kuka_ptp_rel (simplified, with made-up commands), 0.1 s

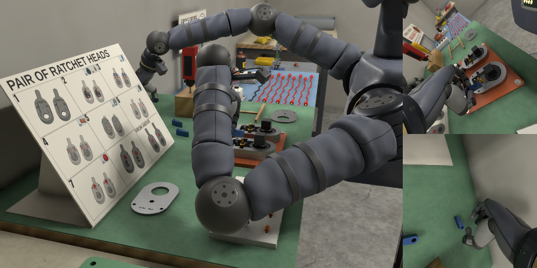R joints 118 3 -148 49 -47 52 174, 721 -141 38, -7 -41 -91, 85 45 -27, 13, tips 17 27 106, 17 67 108, 7 43 74, -10 40 66, -22 39 59. L joints 66 38 -42 121 99 -92 -12, 390 82 69, 0 1 -100, 1 100 1, 2, tips 18 -34 106, 19 -57 108, 7 -45 62, -10 -43 56, -22 -42 51. Torso joints 551. Base. Camera 195 964 422, 27 -89 -37, -96 -29 0

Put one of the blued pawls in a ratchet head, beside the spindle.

L: PTP_REL {A1 0.18, A2 -1.66, A3 -1.38, A4 0.17, A5 -1.64, A6 0.55, A7 1.55}
L: GRIP(0.4)
